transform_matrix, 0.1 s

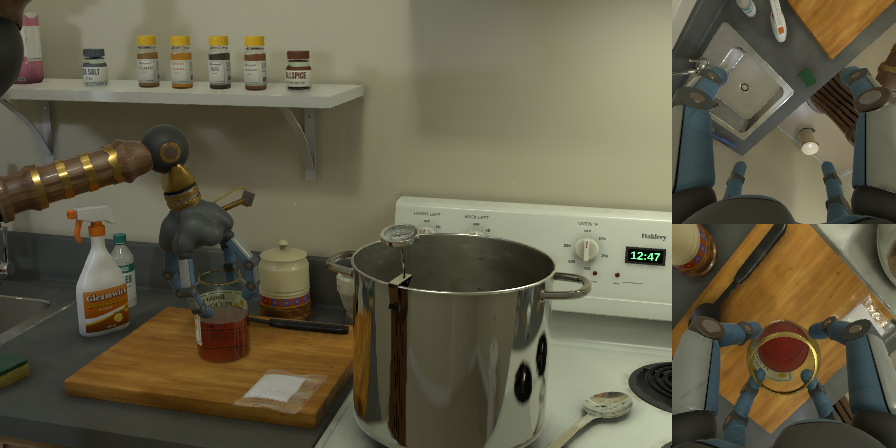R 636 -268 152, 20 -22 -96, -98 0 -21, 90, tips 0 -56 179, 56 4 178, -2 54 178, -55 -1 179. L 588 202 545, 0 0 -100, 0 -100 0, 195, tips 0 110 179, 110 0 179, 0 -110 179, -110 0 179. Camera -671 -892 651, 92 29 -25, 29 -96 -1
right matrix: -0.045 -0.978 0.202 0.636 -0.976 0.000 -0.217 -0.268 0.212 -0.207 -0.955 0.152; gripper: 0.090; thumb: 0.000 -0.056 0.179; index: 0.056 0.004 0.178; middle: -0.002 0.054 0.178; ring: -0.055 -0.001 0.179
left matrix: 1.000 0.000 -0.002 0.588 0.000 -1.000 0.001 0.202 -0.002 -0.001 -1.000 0.545; gripper: 0.195; thumb: 0.000 0.110 0.179; index: 0.110 0.000 0.179; middle: 0.000 -0.110 0.179; ring: -0.110 0.000 0.179

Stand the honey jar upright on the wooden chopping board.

right matrix: -0.044 -0.980 0.192 0.636 -0.979 0.004 -0.205 -0.268 0.200 -0.197 -0.960 0.149; gripper: 0.075; thumb: 0.000 -0.029 0.170; index: 0.024 0.000 0.167; middle: -0.001 0.021 0.166; ring: -0.019 -0.001 0.166
left matrix: 1.000 0.000 -0.001 0.589 0.000 -1.000 0.002 0.201 -0.001 -0.002 -1.000 0.545
